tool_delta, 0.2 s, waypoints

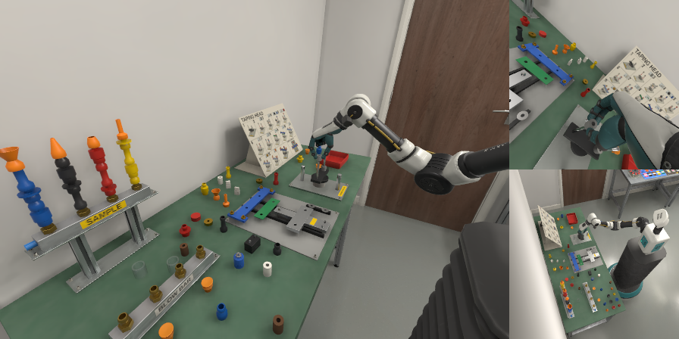R 250 351 820, 2 100 1, -89 1 46, 11, tips 14 35 123, 23 61 125, 6 59 125, -10 43 56, -22 42 51. Base. Camera 510, -1 44 90, 100 1 0

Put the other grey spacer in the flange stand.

R500500515500500500489t501513495i499493498m500494497r500499500l501500500 B500500500
